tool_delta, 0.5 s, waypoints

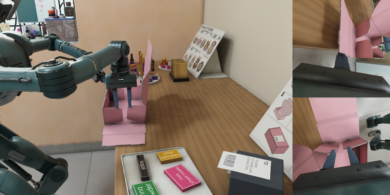R -97 380 910, 2 100 0, -100 2 -9, 37. L -186 427 1229, 59 65 -49, -11 -53 -84, 0. Base. Camera 1259, -1 36 93, 100 3 0

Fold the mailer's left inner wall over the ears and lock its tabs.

R503504519498501500505 L538568480506499501501 B500500500
